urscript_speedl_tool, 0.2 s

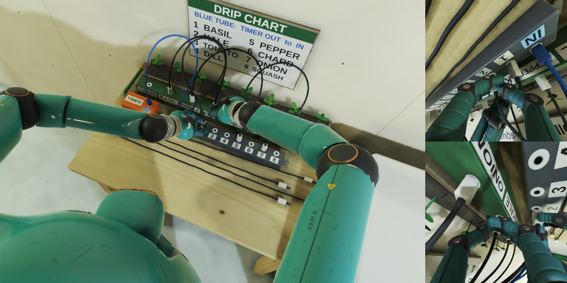R 44 760 544, -33 71 62, -68 28 -68, 0, tips 0 -9 144, 12 -5 141, -12 13 146. L -14 788 494, 49 70 52, -44 -32 84, 0, tips 0 7 144, 12 5 142, -12 -14 148. Base. Camera 1567, 3 88 48, 100 -3 0

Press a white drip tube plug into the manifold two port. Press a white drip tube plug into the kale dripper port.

speedl(in_tool([0.007, 0.003, 0.010, 0.00, 0.00, 0.00]), a=5) # right
rq_move(255) # right
set_thumb([0.000, 0.000, 0.000]) # right
set_index([0.000, 0.000, 0.000]) # right
set_middle([0.000, 0.000, 0.000]) # right
speedl(in_tool([0.007, 0.005, 0.009, 0.00, 0.00, 0.00]), a=5) # left
rq_move(255) # left
set_thumb([0.000, 0.000, 0.000]) # left
set_index([0.000, 0.000, 0.000]) # left
set_middle([0.000, 0.000, 0.000]) # left
set_base([0.000, 0.000, 0.00])
